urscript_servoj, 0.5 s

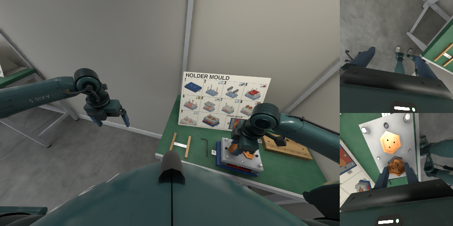R joints 33 66 -47 129 66 -95 160, 327 -276 96, 0 -2 -100, -96 27 -1, 42. L joints 80 60 -85 117 -96 89 -123, 400 248 161, 0 0 -100, 0 -100 0, 110. Torso joints 429. Base. Camera 108 1 555, 67 1 -74, 1 -100 0
servoj([0.5696, 1.1461, -0.8276, 2.2583, 1.1513, -1.6505, 2.7965]) # right
rq_move(158) # right
servoj([1.3936, 1.0495, -1.4785, 2.0450, -1.6772, 1.5561, -2.1493]) # left
rq_move(0) # left
set_torso([0.429])
set_base([0.000, 0.000, 0.0000])

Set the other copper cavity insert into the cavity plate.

servoj([0.5624, 1.1574, -0.8258, 2.2441, 1.1579, -1.6388, 2.7782]) # right
rq_move(181) # right
servoj([1.3941, 1.0479, -1.4785, 2.0437, -1.6767, 1.5571, -2.1490]) # left
set_base([0.000, 0.000, 0.0002])
